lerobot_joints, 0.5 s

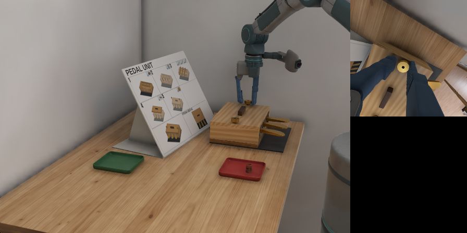R joints -45 58 65 -1 58 -148, 531 493 96, 0 -2 -100, 24 -97 2, 30. Torso joints 253. Base. Camera -1160 123 561, 89 35 -30, 38 -93 2
{"j1.pos": -44.8, "j2.pos": 58.4, "j3.pos": 64.7, "j4.pos": -0.7, "j5.pos": 57.5, "j6.pos": -148.5, "grip.pos": 34, "t1.pos": 252.9, "forward.pos": 0.0, "left.pos": 0.0, "turn_left.pos": 0.0}

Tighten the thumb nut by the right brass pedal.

{"j1.pos": -45.1, "j2.pos": 58.2, "j3.pos": 65.3, "j4.pos": -1.3, "j5.pos": 57.0, "j6.pos": -137.3, "grip.pos": 23, "t1.pos": 252.8, "forward.pos": -0.1, "left.pos": 0.0, "turn_left.pos": 0.0}
